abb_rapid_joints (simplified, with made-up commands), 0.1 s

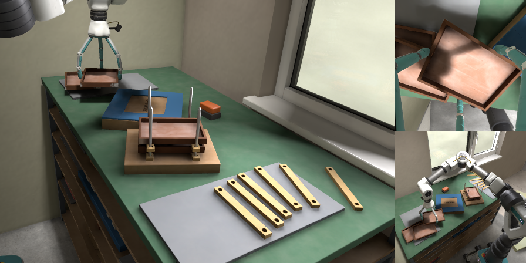R joints -52 131 35 86 -64 65 17, 579 -335 887, 1 1 -100, -100 -5 -1, 142, tips 0 -72 201, 70 40 200, -69 39 200. Torso joints 305. Base. Camera -731 -481 1290, 88 -17 -44, -15 -98 8
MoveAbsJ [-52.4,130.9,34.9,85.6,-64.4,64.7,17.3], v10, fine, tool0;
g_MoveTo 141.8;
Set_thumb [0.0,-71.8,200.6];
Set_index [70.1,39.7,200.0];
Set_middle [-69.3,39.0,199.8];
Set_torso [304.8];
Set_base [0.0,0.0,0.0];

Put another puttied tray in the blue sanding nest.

MoveAbsJ [-45.6,122.2,30.0,91.9,-69.0,66.6,18.8], v400, fine, tool0;
g_MoveTo 127.2;
Set_thumb [0.0,-64.2,201.4];
Set_index [47.2,32.6,203.0];
Set_middle [-47.3,32.2,202.0];
Set_base [0.0,0.1,0.0];
